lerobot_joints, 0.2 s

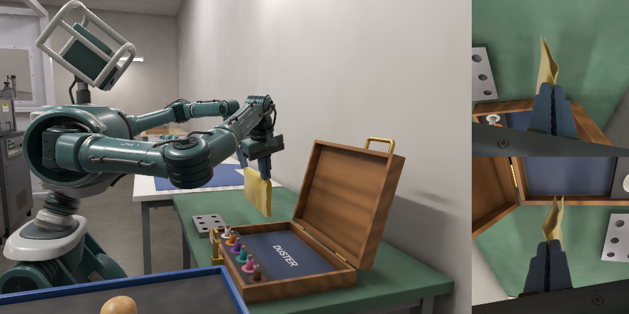R joints 86 33 -66 87 87 -92 126, 544 -115 194, 18 28 -94, -94 -25 -25, 2. L joints 107 36 -97 95 100 -74 145, 523 102 187, 23 -23 -95, 97 -4 24, 2. Torso joints 338. Base. Camera 307 -991 387, 17 97 -15, 99 -17 1
{"right_j1.pos": 85.9, "right_j2.pos": 33.0, "right_j3.pos": -66.0, "right_j4.pos": 87.0, "right_j5.pos": 86.6, "right_j6.pos": -92.2, "right_j7.pos": 126.3, "right_grip.pos": 2, "left_j1.pos": 107.0, "left_j2.pos": 35.9, "left_j3.pos": -96.8, "left_j4.pos": 94.8, "left_j5.pos": 99.7, "left_j6.pos": -73.8, "left_j7.pos": 145.1, "left_grip.pos": 2, "t1.pos": 338.0, "forward.pos": 0.0, "left.pos": 0.0, "turn_left.pos": 0.0}

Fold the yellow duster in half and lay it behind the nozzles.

{"right_j1.pos": 85.0, "right_j2.pos": 39.2, "right_j3.pos": -65.4, "right_j4.pos": 86.4, "right_j5.pos": 86.7, "right_j6.pos": -89.6, "right_j7.pos": 119.0, "right_grip.pos": 3, "left_j1.pos": 106.8, "left_j2.pos": 27.6, "left_j3.pos": -97.5, "left_j4.pos": 90.5, "left_j5.pos": 96.4, "left_j6.pos": -71.1, "left_j7.pos": 149.7, "left_grip.pos": 3, "t1.pos": 339.8, "forward.pos": 0.0, "left.pos": 0.0, "turn_left.pos": 0.0}
